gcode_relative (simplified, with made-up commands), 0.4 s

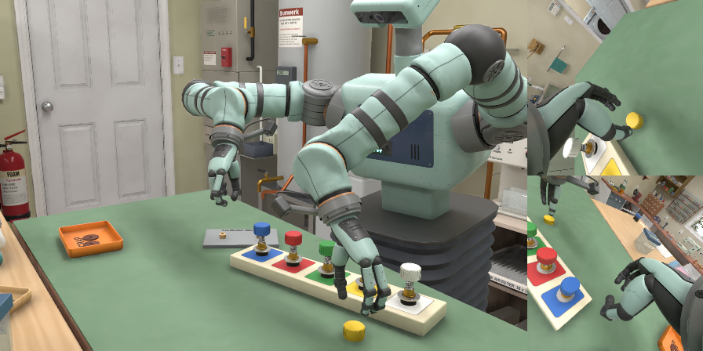R 536 -105 980, -5 17 -98, 96 29 0, 15, tips 14 20 91, 14 59 92, 5 37 62. L 597 213 917, 0 0 -100, -24 -97 0, 40, tips 13 -13 104, 20 -65 106, 5 -66 105. Base. Camera 1191 576 1263, -72 -65 -23, -67 74 0

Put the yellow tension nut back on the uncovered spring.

T1 G91 G1 X0.0 Y0.0 Z0.0 A0.0 B0.0 C0.0 S15.6
T2 G91 G1 X0.9 Y0.5 Z-9.1 A0.0 B0.0 C0.0 S40.2
